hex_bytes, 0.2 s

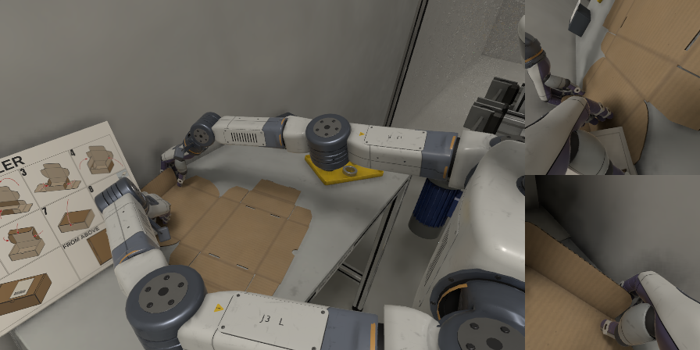R -210 648 868, 1 100 1, -90 1 43, 15, tips 16 37 125, 21 69 126, 4 65 126, -12 55 122, -28 56 109. L -237 652 663, -30 94 16, -49 -1 -87, 96, tips 18 12 123, 20 -99 126, 4 -104 125, -12 -105 122, -28 -103 103. Base. Camera 675, 4 57 82, 100 -7 0

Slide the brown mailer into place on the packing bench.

8018017FA802809803E8C7F78227F68008008008008008008007EE8018008008008008008008008008002268008008007FB81A7FD800800800800800800800800800800800800
